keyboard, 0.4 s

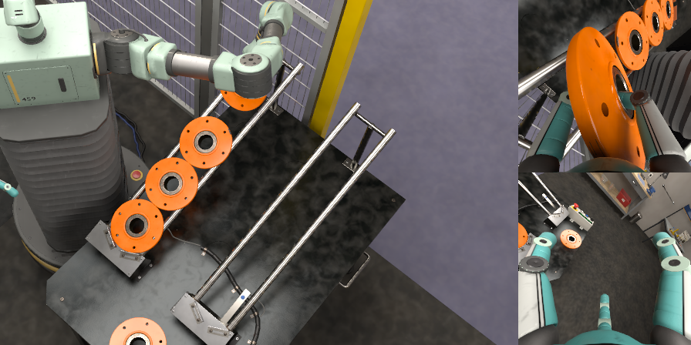R -484 1499 622, 64 49 -59, -58 -19 -79, 142, tips 0 -82 147, 71 41 147, -71 41 147. L 115 1720 1155, -27 90 -33, -58 -43 -69, 3, tips 0 -6 129, 8 -9 148, -6 -9 148. Base. Camera 2052, 8 89 45, 100 -9 0

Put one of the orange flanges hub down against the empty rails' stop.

R> d1 L> r2 w1 z2 index 5 -4 1 middle -8 -3 1
